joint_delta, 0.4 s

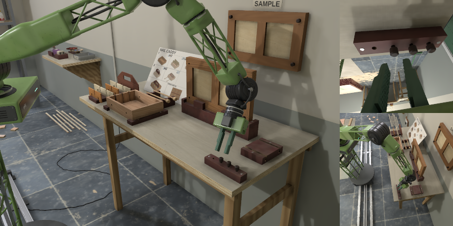R joints 14 65 82 -33 60 -31, 864 -318 69, -44 -37 -82, 65 -76 0, 24. Torso joints 816. Base. Camera 512 -1160 609, 18 90 -39, 98 -21 -3

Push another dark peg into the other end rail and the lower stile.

R501504500498495502500 B500500500
